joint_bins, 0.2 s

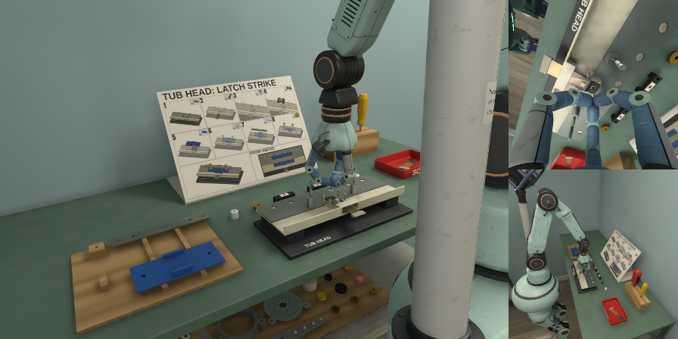R joints -4 9 139 0 26 4, 307 23 82, 0 1 -100, 100 0 0, 3, tips 0 -9 132, 9 5 132, -8 4 132. Torso joints 305. Base. Camera -234 500 422, 82 -43 -39, -48 -88 -4

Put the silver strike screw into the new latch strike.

128 131 129 128 124 128 1 128 128 128 128 128 128 128 128 128 128 128 128 128
